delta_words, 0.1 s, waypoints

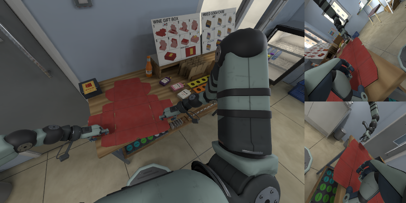R 86 537 283, -14 99 0, -99 -14 -7, 28, tips 13 11 90, 13 68 91, 5 37 63, -9 34 55. L -266 537 185, 12 99 7, -87 14 -46, 28, tips 13 -11 90, 13 -67 91, 5 -37 63, -8 -33 55. Base. Camera 1369, 0 79 62, 100 0 0

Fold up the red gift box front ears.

R left 1 down 11 near 3t500500501i500500500m500500501r500500498 L down 11 near 1 tipaway 0 close 1t500500500i500500500m500500501r500500500 B501500500
